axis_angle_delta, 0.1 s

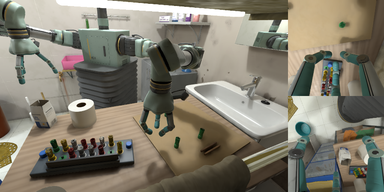R 449 -81 202, 0 0 -100, 0 100 0, 142, tips 0 -82 147, 71 41 147, -71 41 147. L 456 508 103, 1 0 -100, 31 95 0, 26, tips 0 21 147, 18 -10 146, -18 -11 147. Base. Camera 784 590 413, -81 -32 -48, -38 92 3

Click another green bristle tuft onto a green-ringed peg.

right position: 0.0 0.0 0.0; rotation: 0.99 0.00 -0.13 0.1
left position: -2.8 5.5 -0.5; rotation: 0.49 0.87 0.06 0.5; gripper: 2.6; thumb: 0.0 -0.1 -0.1; index: -0.1 0.0 0.0
base: 0.0 0.0 0.0
